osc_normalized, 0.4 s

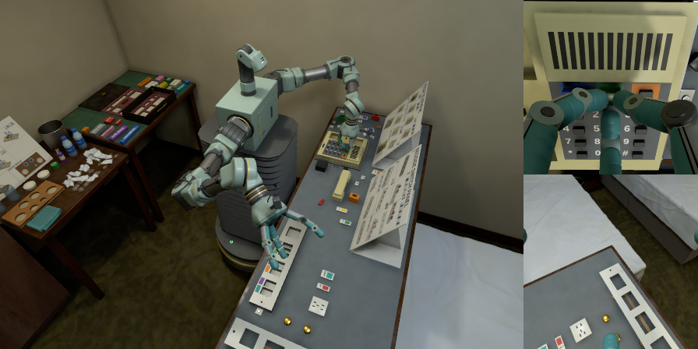R 484 -684 436, 76 -43 -49, -64 -63 -44, 142, tips 0 -82 147, 71 41 147, -71 41 147. L 446 184 62, 0 0 -100, 51 -86 0, 8, tips 0 11 147, 10 -6 147, -11 -7 147. Base. Camera 641 -1115 1182, -33 62 -71, 91 41 -6

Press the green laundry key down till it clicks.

[-0.004, 0.000, 0.002, 0.000, 0.000, 0.000, -1.00, 0.000, 0.000, 0.000, 0.000, 0.000, 0.000, 0.000, 0.000, 0.000, -0.003, -0.003, -0.085, 0.000, 0.000, 0.000, 1.00, 0.000, -0.029, 0.000, -0.028, 0.013, 0.004, 0.034, 0.013, 0.001, 0.000, 0.000, 0.000]
